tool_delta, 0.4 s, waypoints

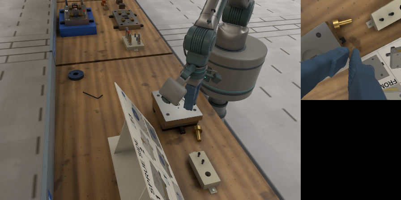R 161 562 660, 0 100 -2, -51 -2 -86, 6. Base. Camera 1584, 3 63 77, 100 -4 0

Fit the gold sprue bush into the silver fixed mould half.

R525485516497501441526 B500500500
